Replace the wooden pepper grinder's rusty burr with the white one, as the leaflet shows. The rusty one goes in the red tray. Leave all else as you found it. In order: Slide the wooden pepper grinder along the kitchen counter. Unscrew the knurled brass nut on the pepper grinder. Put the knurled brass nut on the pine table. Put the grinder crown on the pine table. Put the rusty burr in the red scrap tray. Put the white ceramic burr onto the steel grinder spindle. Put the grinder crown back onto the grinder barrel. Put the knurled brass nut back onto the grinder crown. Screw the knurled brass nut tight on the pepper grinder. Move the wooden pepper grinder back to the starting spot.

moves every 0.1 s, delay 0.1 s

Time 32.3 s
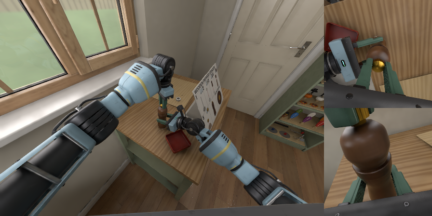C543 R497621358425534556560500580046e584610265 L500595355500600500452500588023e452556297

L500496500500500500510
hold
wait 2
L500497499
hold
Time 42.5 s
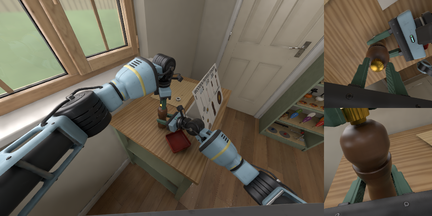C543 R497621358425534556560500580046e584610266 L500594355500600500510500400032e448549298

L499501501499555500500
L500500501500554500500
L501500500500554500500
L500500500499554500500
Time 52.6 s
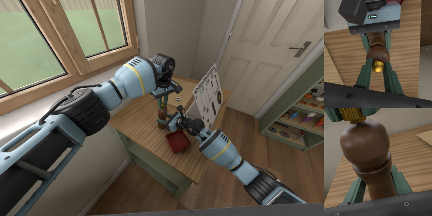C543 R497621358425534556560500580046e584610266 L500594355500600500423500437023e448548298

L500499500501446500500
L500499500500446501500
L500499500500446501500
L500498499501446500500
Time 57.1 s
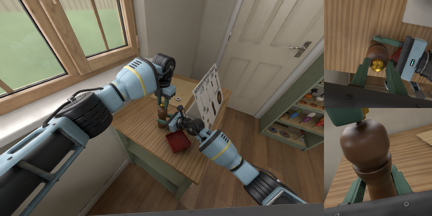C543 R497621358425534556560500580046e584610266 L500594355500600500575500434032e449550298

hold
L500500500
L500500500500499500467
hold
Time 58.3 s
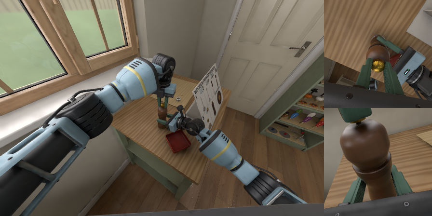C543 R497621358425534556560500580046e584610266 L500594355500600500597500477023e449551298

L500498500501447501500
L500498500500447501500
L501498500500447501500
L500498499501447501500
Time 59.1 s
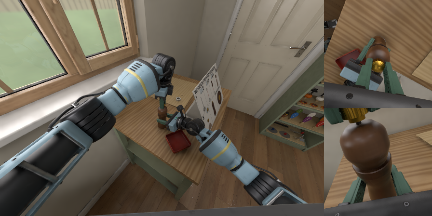C543 R497621357425534556560500580046e584610265 L500594355500600500518500598023e450554297

L500500499500451500500
L500500500500469500500
hold
hold
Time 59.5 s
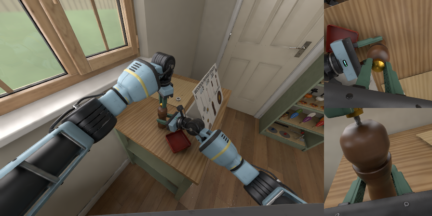C543 R497621358425534556560500580046e584610266 L500593355500600500453500588023e451555297

hold
L500492499
L498483499
L489483498
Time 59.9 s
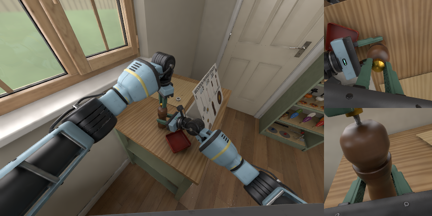C543 R497621358425534556560500580046e584610265 L500592355500600500452500588023e451554297

L477491496500499501500
L466500495499498500500
L462508494
L467524494499499500500
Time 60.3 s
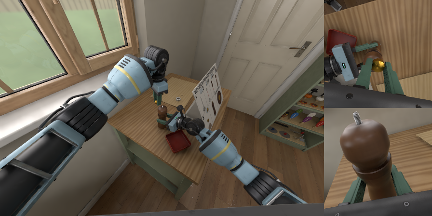C543 R497621358425534556560500580046e584610266 L490587353500600500451500587023e441556298

L475539495500498500500e476531492
L480547496
L481548497500499500500
L481550496500499501500
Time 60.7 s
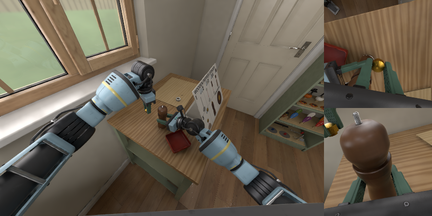C543 R497622358425534556560500580046e584610266 L478603352501600500449500586023e429568295

L482549497500499500500
L487547498500499500500
L493544499
L498535499
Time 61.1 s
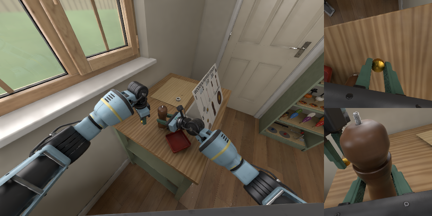C543 R497622358425534556560500580046e584610266 L471624350500600500448500585023e423579291

L499525499
L500517500
L500513500500500500515
L500507500
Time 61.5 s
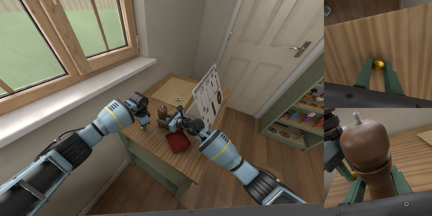C543 R497622358425534556560500580046e584610266 L470637350500600500448500585023e424583288

hold
hold
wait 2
L500488500
L501477499501502499504
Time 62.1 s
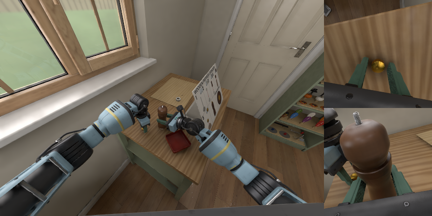C543 R497622358425534556560500580046e584610266 L470638350500600500448500585038e424584288

L504475497504513497500
L507479495506525495506
L509481493509534495500
L511482491511539495506
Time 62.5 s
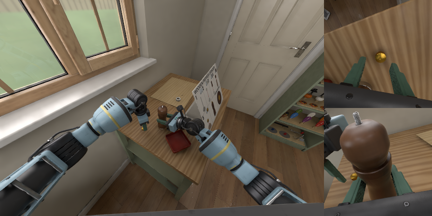C543 R497622358425534556560500580046e584610266 L472629349504600505465497594048e419582288

L512483490513540496500
L512482491514539498506
L512481491516539499500
L512481491517539500505
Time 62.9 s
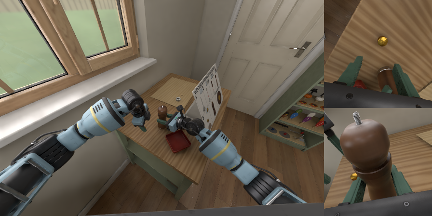C543 R497622358425534556560500580046e584610266 L477620345516597519523478595060e409581286

L511482491518538502500
L512481493519537503506
L512482495520536505500
L512482498522536506500
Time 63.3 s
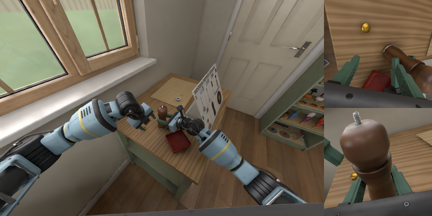C543 R497622358425534556560500580046e584610266 L482612341529590533570457557071e402579284

L512482503523535507500
L512484506524533508500
L513484510526532509500
L514484514526531511500
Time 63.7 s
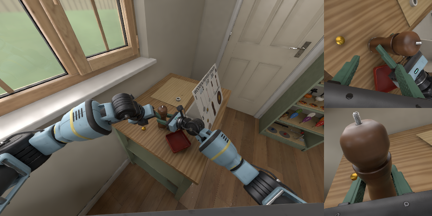C543 R497622358425534556560500580046e584610266 L487604342540580545590457497071e397575283

L513484516527530512500e498486506
L513485515526527512500e498486505
L509488512522521510500e499490503
L507490509516515507500
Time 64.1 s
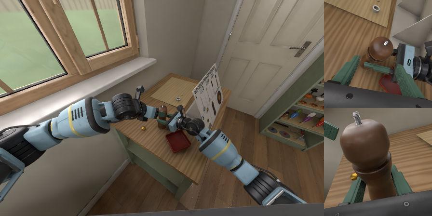C543 R497621358425534556560500580046e584610266 L493597347549568555582485445071e396570285

L503497505509507504500
L501499502503502501500
L501500500
hold
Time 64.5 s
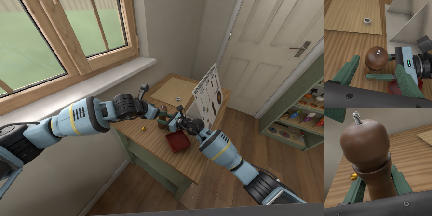C543 R497621358425534556560500580046e584610266 L495595350552562558574500433071e396568286

L501501501
L504508506
L508515511
L509517512
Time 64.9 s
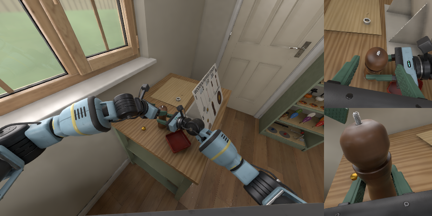C543 R497621358425534556560500580046e584610266 L496596351553562558574500433071e398569286

L510514511500500500495
L509512510
L508510509
L504506506
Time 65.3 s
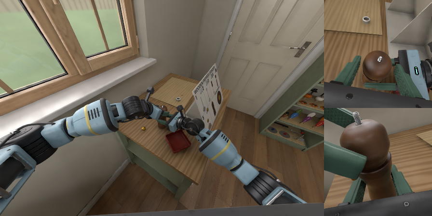C543 R497621358425534556560500580046e584610266 L500602356553562558574500433066e403572288

hold
L500500500
L500500500500500500460
L500500500500500500460
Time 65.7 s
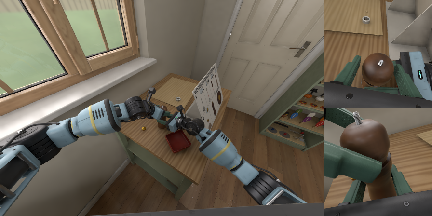C543 R497621358425534556560500580046e584610266 L501604358552562558574500433066e405572288

L500500500500500500460
L500500500500500500460
L500500500500500500490
L500500500500500500490
L500500500500500500490
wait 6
L500487500
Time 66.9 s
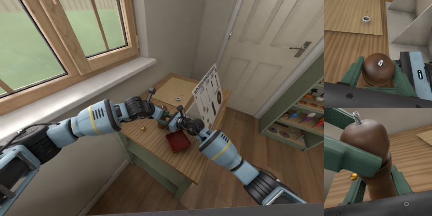C543 R497621358425534556560500580046e584610266 L501604358552562558574500433054e405572288

L500474500e498484505
L500466500e498479506
L499466501e498481506
L493473504500499500500e496485503
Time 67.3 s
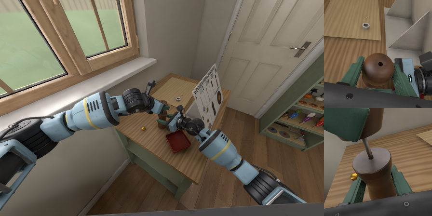C543 R497622358425534556560500580046e584610266 L501593358553562558574500433054e404567290

L485484509500498500500
L474492517500496500500
L464500523500494500500
L462508529500493500500
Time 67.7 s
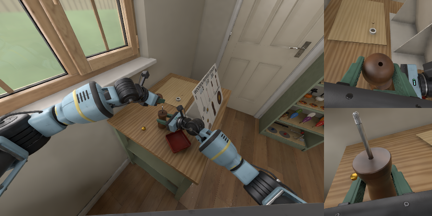C543 R497622358425534556560500580046e584610266 L493586363550562560577500436054e401562290

L467519532500492500500
L479531532500492500500
R500499500 L491539530500493500500
R500492500 L498543528500493501500e523515506
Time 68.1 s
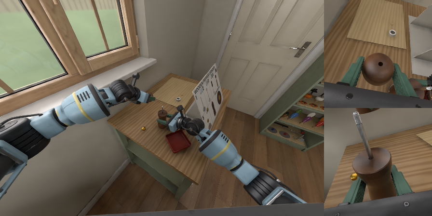C543 R497622358425534556560500580046e584610266 L481596377543563565584499446054e400565288

R500484499 L500544527501493501500e527515506
R500478500 L501544527501493500500e531517505
R500474500 L502544526501493500500
R500467499 L502540521501494500500
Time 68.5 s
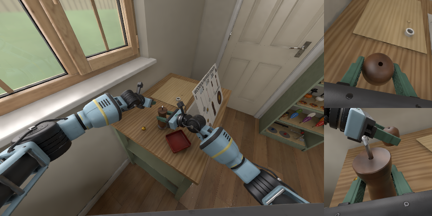C543 R496614358425534556560500580046e584609267 L480615389536563569589500455054e411572291

R501458499 L502534516501496500500
R500454500 L501529509
R500454500500499500500e503484517 L501526502
R499453500 L501521500500499500500
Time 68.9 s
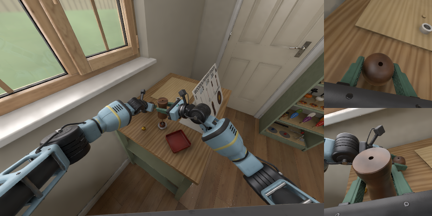C543 R497596358425534556560500580046e584605271 L481630395532562571591500459054e424577291

R500456499 L500514500
R500464499 L501507499
R500473500 L500503499500500500518
R499485500
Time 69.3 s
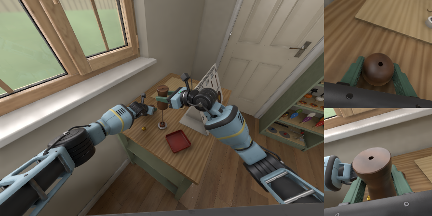C543 R497579358424534556560500580046e585599278 L481636395531562572592500460054e428580291

L500500500
hold
hold
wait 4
R501501501
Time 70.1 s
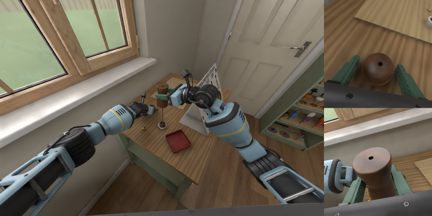C543 R496576358424534556560500580046e584597280 L481636395531562572592500460072e428580291

hold
hold
hold
R509491504500501500500 L498492494
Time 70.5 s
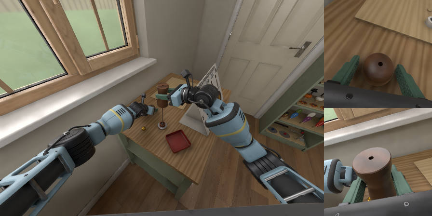C543 R497577358424534556560500580046e584597280 L481636395531562572592500460072e428580291

R519482508500503500500 L495484487
R527474511500505500500 L491479481
R533469514500506500500 L492478477500501500494
R536466516500506500500 L492482470500504500500
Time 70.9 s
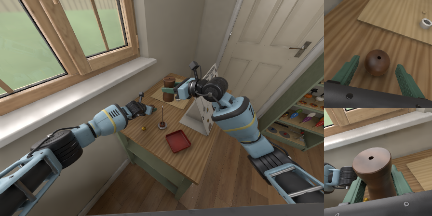C543 R506568362428534560564500577046e588594281 L478628389531562572592500460072e418580289

R537466517500506499500 L494489462499507500492e460497487
R536467516500505499500 L497495456499510500500
R535469515500505500500 L502497454499511500497
R528474512501505500500 L513500455499512500500
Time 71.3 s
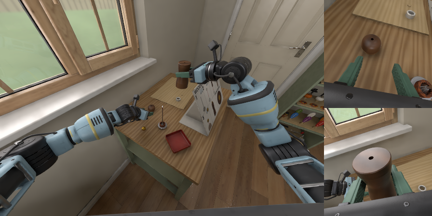C543 R522553369433535566570500571046e594584285 L476623372539562568586500450056e401579283

R520481509501504500500 L524499459499512500500
R511491505 L532500466499512500500e500500500
R504497502 L534499474500510500500e507499505
L530499481500508499500
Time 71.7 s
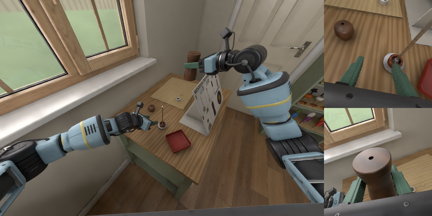C543 R530547372436534569573500568046e597579287 L487623355550563560577500436056e395581279

L522499486500506499500
L512500492
hold
hold
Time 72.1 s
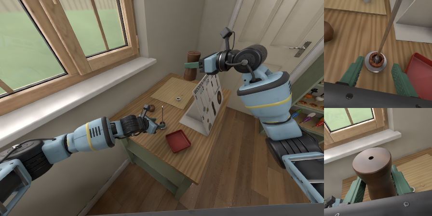C543 R529547372436534569573500568046e597579287 L494623350554562556572500431056e398581281

hold
L504507506
L508514511500501500497
L510515511
L509513510
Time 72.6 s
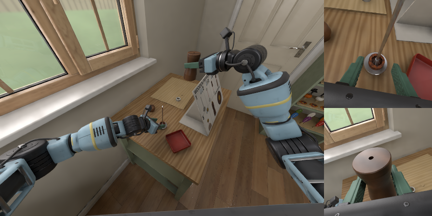C543 R529547372436534569573500568046e597579287 L496626353554563556572500430053e401582282

L508512509500499500497
L508510508
R500500500 L504506505
hold
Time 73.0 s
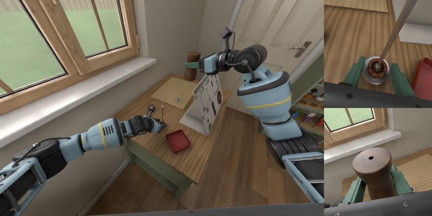C543 R529547372436534569573500568046e597579287 L500631357554562556572500431050e407585283

L500500500
L500500500500500500460
L500500500500500500460
L500500500500500500463
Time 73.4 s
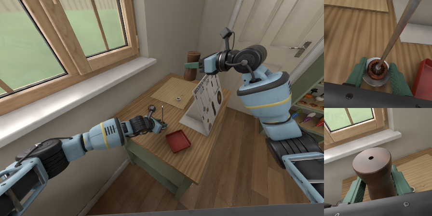C543 R529547372436534569573500568046e597579287 L501632357554562556572500431037e408585283

hold
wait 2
L500491500
L500481500
L500471500e494483507
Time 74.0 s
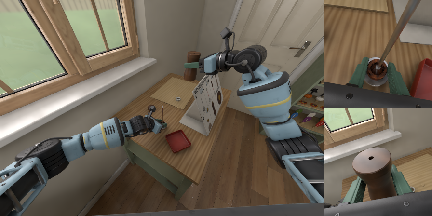C543 R529547372436534569573500568046e597579287 L501630357554562556572500431037e408584283

L500464500
L500456501
L500450501
L500447501
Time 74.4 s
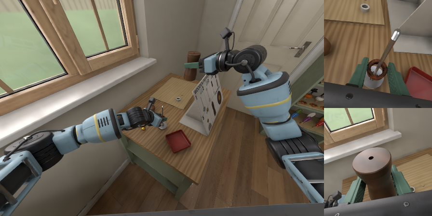C543 R529547372436534569573500568046e597579287 L501615357554562556572500431037e405577286

L500448500e496471509
L500454500
L502462499
L507476492500501500500
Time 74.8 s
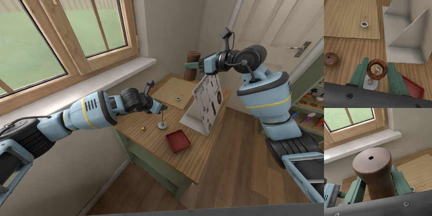C543 R529547372436534569573500568046e597579287 L500593357554562556572500431037e403565290

L514488484500503500500
L519503478500504500500
L522516474500505500500
L521531474500505500500e507517498
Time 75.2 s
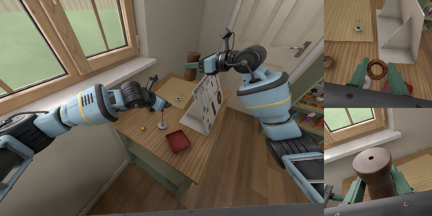C543 R529547372436534569573500568046e597579287 L506587351556563554569500428037e405563291

L519541476500506500500
L518545477500506500500
L518545477500506500500
L518545477500506500500
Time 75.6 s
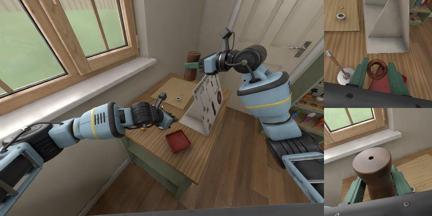C543 R529547372436534569573500568046e597579287 L514603340560563549563500422037e408573289

L517542478500506500500e510523492
L514534482500504500500e508517493
L510524488500503499500e507513495
L505513493
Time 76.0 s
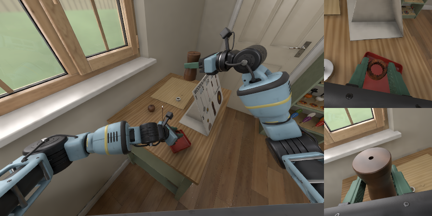C543 R529547372436534569573500568046e597579287 L522621331564563544557500418037e412583286

hold
hold
hold
L500509500
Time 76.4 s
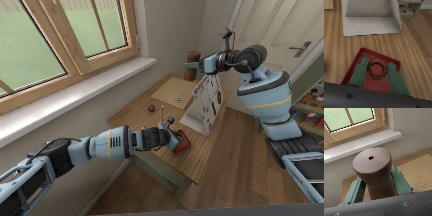C543 R529547372436534569573500568046e597579287 L523624329565562543555500417037e413585285

L500517500
L500518500
L500515500
L500512500
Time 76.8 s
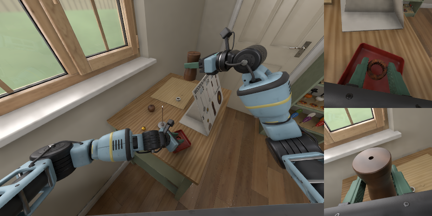C543 R529547372436534569573500568046e597579287 L523630329565563543555500417037e414588283

L500510499500500500511
L499506500
hold
hold
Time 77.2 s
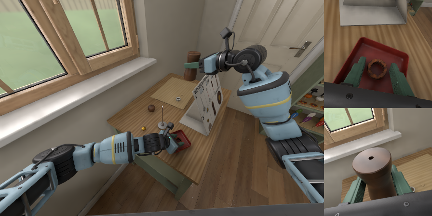C543 R529547372436534569573500568046e597579287 L523634329565563543555500417048e415590282

hold
hold
L500488500
L499476500e496486508
L495469503
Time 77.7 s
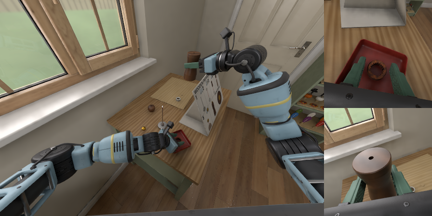C543 R529547372436534569573500568046e597579287 L523631329565562543555500417048e414590282

L489468506500501500503
L479465510500502500500
L472463512500502500504
L469462514500502499500e471466503
